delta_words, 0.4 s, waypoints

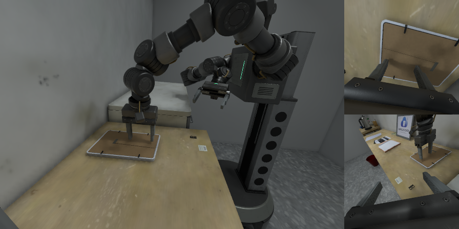R 165 165 635, -43 47 -77, -87 0 49, 110. L -92 278 507, 1 98 17, -100 0 5, 69. Camera 318, 3 34 94, 100 -8 0

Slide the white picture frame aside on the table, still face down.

R right 1 tipaway 0 L right 42 up 72 near 3 tipaway 0 open 37
